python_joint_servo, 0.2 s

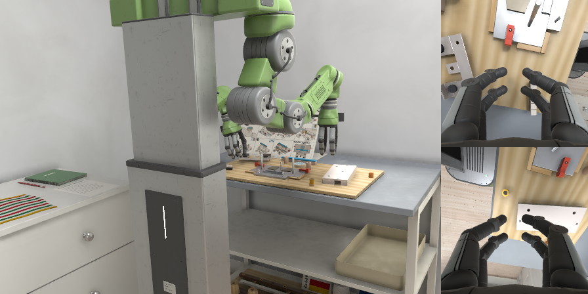R joints 4 -34 94 55 64 -153 46, 442 -225 144, 0 0 -100, 97 25 0, 25, tips 18 -20 147, 18 20 146, -18 20 146, -18 -20 146. L joints 9 -18 79 43 61 -128 50, 506 200 75, 5 -24 -97, -98 -17 -1, 25, tips 18 20 146, 18 -20 147, -18 -20 146, -18 20 146. Torso joints 708. Base. Camera -973 -782 485, 79 58 -21, 58 -81 -5
right.servo_j([0.077, -0.595, 1.642, 0.954, 1.124, -2.671, 0.798])
right.gripper.move(0.025)
right.move_thumb(0.018, -0.020, 0.147)
right.move_index(0.018, 0.020, 0.146)
right.move_middle(-0.018, 0.020, 0.146)
right.move_ring(-0.018, -0.020, 0.146)
left.servo_j([0.153, -0.317, 1.374, 0.750, 1.058, -2.239, 0.881])
left.gripper.move(0.025)
left.move_thumb(0.018, 0.020, 0.146)
left.move_index(0.018, -0.020, 0.147)
left.move_middle(-0.018, -0.020, 0.146)
left.move_ring(-0.018, 0.020, 0.146)
torso.move(0.708)
base.move(0.000, 0.000, 0.000)

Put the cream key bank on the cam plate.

right.servo_j([0.077, -0.595, 1.641, 0.955, 1.123, -2.671, 0.797])
right.move_index(0.018, 0.021, 0.146)
right.move_middle(-0.018, 0.021, 0.146)
right.move_ring(-0.018, -0.021, 0.146)
left.servo_j([0.135, -0.452, 1.461, 0.828, 0.946, -2.300, 0.950])
left.move_thumb(0.018, 0.021, 0.146)
left.move_index(0.018, -0.021, 0.147)
